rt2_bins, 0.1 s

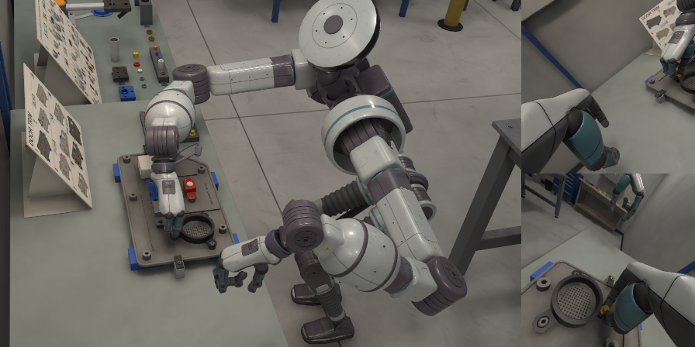R 651 347 69, 0 1 -100, -4 100 1, 0, tips 19 45 152, 24 72 154, 9 56 80. L 517 664 195, 1 -1 -100, -100 2 -1, 29, tips 22 -24 153, 22 -93 155, 9 -54 92. Base. Camera 717 1616 1348, -17 -75 -64, -98 14 10

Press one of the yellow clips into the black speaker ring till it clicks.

0 128 128 133 128 128 128 255 128 128 128 128 128 128 128 128 128 128 128 128 128 128 128 193 128 128 128 128 128 128 128 128 128 128 128 128
